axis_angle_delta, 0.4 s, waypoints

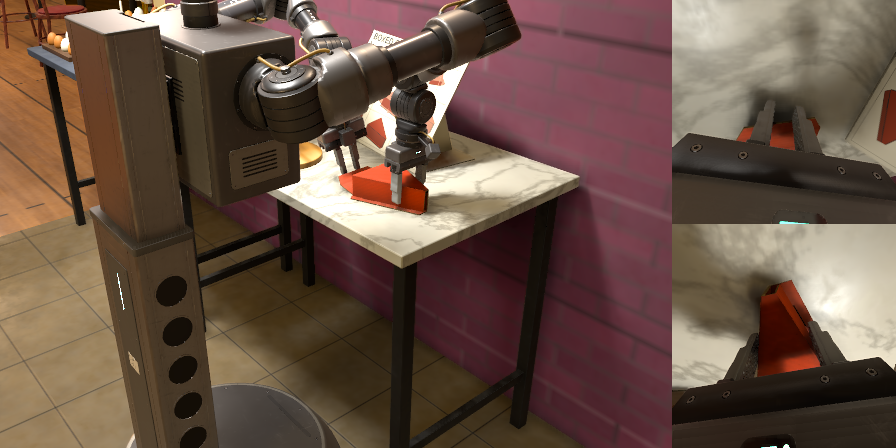R 459 -113 827, -1 2 -100, -100 -5 1, 61. L 454 89 825, 21 -8 -97, 95 -21 22, 24. Base. Camera -537 -1165 1497, 53 71 -46, 79 -61 -2

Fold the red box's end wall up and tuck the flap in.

right position: 0.0 0.1 -0.2; rotation: 0.32 -0.80 0.51 0.5; gripper: 5.6
left position: -0.4 -0.7 -0.1; rotation: -0.26 -0.23 0.94 17.3; gripper: 2.5
base: 0.0 0.0 0.0
